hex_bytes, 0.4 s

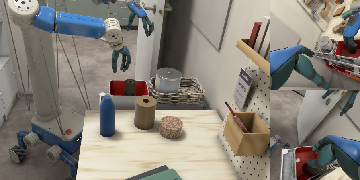R -42 535 1055, -14 99 -7, 63 14 76, 34, tips 15 23 124, 21 71 126, 4 72 125. L 40 417 1250, 0 100 0, -86 0 51, 96, tips 15 12 123, 21 -106 124, 4 -106 125. Base. Camera 1420, 3 52 85, 100 -6 0

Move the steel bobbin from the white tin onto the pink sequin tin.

81583B8A580B7F87ECA338008008008008008008008008007FC800801800800800000800800800800800800800800800800800800
